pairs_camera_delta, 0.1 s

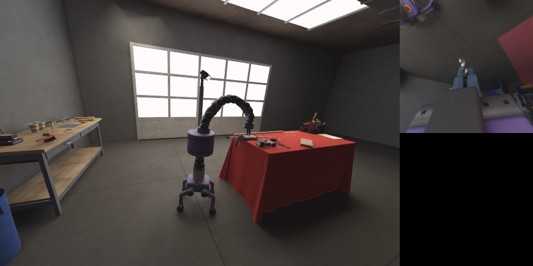R 548 15 1510, -17 96 -23, 97 12 -21, 11. Base. Camera 624, 5 -96 -28

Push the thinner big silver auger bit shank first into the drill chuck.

position x=+0 y=+0 z=-1 rotation rx=+0.1 ry=+0.0 rz=+0.0 grip=-11 | base forward=+57 left=-5 turn_left=+3.4
